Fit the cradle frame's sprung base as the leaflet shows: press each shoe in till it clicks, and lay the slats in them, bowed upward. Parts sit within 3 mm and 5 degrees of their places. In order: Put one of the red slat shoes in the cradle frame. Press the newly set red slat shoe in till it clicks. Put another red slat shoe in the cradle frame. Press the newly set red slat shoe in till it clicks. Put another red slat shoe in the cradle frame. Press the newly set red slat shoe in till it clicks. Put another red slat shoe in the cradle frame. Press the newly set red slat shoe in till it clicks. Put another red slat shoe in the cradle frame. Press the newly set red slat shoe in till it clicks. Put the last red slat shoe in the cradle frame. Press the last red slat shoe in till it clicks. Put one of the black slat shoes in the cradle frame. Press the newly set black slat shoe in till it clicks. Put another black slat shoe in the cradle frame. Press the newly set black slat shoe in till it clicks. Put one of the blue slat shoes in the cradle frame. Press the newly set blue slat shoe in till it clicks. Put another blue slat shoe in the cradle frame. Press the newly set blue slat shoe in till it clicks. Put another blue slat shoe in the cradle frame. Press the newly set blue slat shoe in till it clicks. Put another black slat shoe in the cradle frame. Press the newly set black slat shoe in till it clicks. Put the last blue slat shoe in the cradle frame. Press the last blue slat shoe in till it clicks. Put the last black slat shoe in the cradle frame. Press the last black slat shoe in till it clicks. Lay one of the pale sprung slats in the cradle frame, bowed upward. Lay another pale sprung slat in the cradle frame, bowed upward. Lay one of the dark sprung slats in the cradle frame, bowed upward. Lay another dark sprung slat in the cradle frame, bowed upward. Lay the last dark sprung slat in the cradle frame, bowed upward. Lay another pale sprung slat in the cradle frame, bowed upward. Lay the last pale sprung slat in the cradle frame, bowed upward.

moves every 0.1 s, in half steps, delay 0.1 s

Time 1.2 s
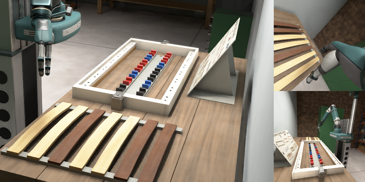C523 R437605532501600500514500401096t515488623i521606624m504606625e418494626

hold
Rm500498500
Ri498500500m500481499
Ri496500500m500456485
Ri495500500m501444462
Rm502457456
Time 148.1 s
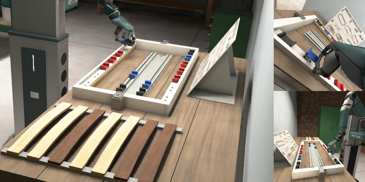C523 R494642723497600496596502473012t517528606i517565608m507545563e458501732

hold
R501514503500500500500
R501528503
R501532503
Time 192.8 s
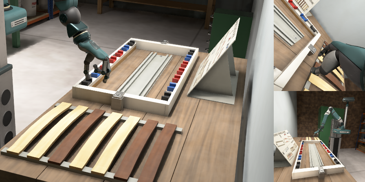C523 R475631573495599486595500468032t515514624i516579625m506544574e416499604

R550504400488498503500t499500500
R548508403488498501500t500499500
R545508409488498501500
R536506429490496502500
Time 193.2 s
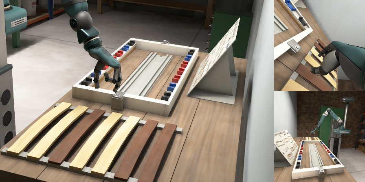C523 R485632553493598479595501470032t515514624i515579625m506544575e420507596

R523504451m500500499
R511502477
R502500490498500499500
hold
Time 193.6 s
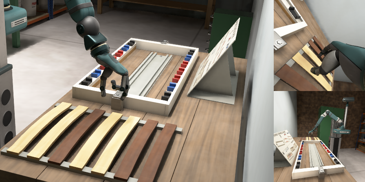C523 R490633544492597476596501471032t515514624i515579625m506544574e421510593

hold
B499500500
B491500500
B476500500
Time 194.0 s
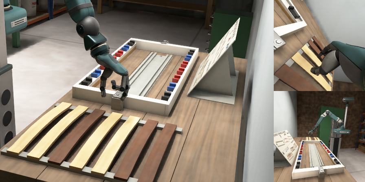C523 R489633544492597475596500471032t515514624i515579625m506544574e421510592

R499500497 B460500500
B449500499
B446500499
B451500499
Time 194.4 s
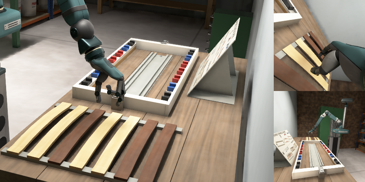C523 R484633527492597475596500471032t515514624i515579625m506544574e416510574

B462500500
B479500500
hold
hold
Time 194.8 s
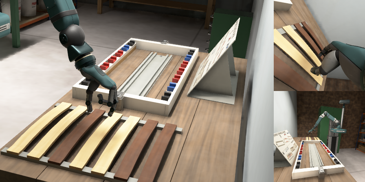C523 R481633514492597476596500471032t515514624i515579625m506544574e413510564

hold
hold
hold
hold
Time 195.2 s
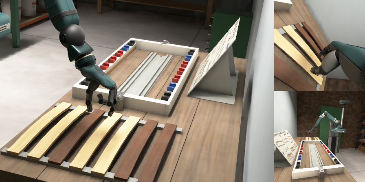C523 R481633515492597475596500471032t515514624i515579625m506544574e413510564

hold
hold
R500502500
R500512500e500512500
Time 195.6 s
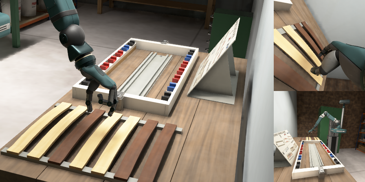C523 R481633515492597475596500471032t515514624i515579625m506544574e413510564

R500528500e500528500
R500544500e501542498
R500550500e504548497
R500550500e503548499
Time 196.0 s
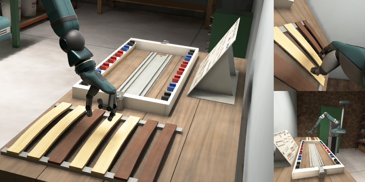C523 R481639515492597475596500471032t515514624i515579625m506544574e414518564

R500540500e497542501
R499522502e494528504
hold
R500500500
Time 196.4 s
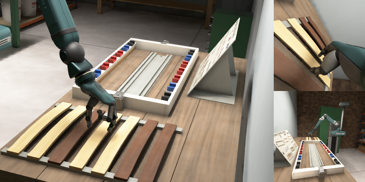C523 R481646515492597475596500471032t515514624i515579625m506544574e413524564

hold
hold
R500502500
R499512502
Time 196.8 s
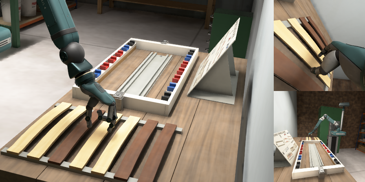C523 R481646515492597475596500471032t515514624i515579625m506544574e413524564

R499524502
R501530503
R502528501t500505500i500495500
R500520500
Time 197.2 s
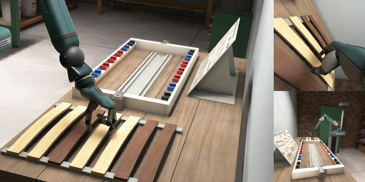C523 R481651515492597475596500471032t515514624i515579625m506544574e415527563

R500510500t500505500i500495500
R500502500t500504500i500495500
Rt500504500i500495500
Rt500504500i500495500
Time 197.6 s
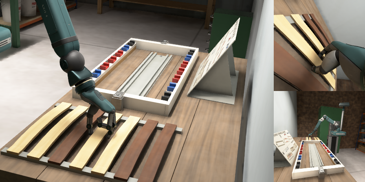C523 R481653515492597475596500471024t515520624i515573625m506543574e415528562

Rt500504500i500495500
Rt500503499
Rt500509498i501490498m500500498
R500498500t501514497i502485496m500500497
R500482500t501515497i502484496m500500497
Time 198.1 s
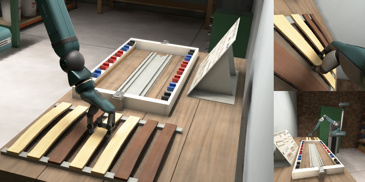C523 R481653515492597475596500471020t515522624i515570626m506543573e415528562

R499462502t501517497i502484496m500500497
R502436505t501517496m500500497
R503424517500496500500m500500497
R513432548496490498500m500500497
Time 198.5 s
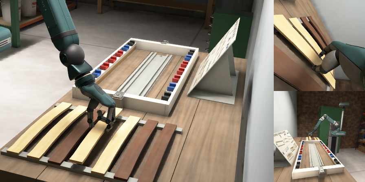C523 R481643516493597475596500472019t515522624i515570625m506544569e411521566

R519456582495482497500
R526474603495476497500m500500497
R529482611495474497500
R528486613495472497500
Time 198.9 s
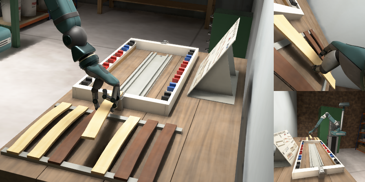C523 R485635532498596471599497485019t515523624i515570625m506544566e410514576

R527486615495472497500m500501498
R529486616495472497500
R529486616495472496500
R529488616494472495500
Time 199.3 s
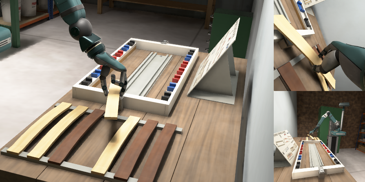C523 R491632555506594467600495505020t515523624i515570625m506544563e410511586

R529488616495470497500
R529488616495470497500
R529488616495472496500
R529490616495472496500
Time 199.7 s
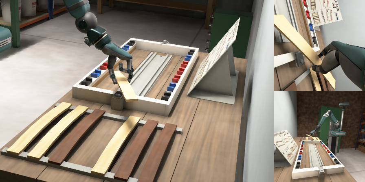C523 R497629578516592465596493526020t515523624i515570625m506545563e411509596

R529490616495470497500
R527490617495472497500
R527490617495472496500
R527490617495472496500
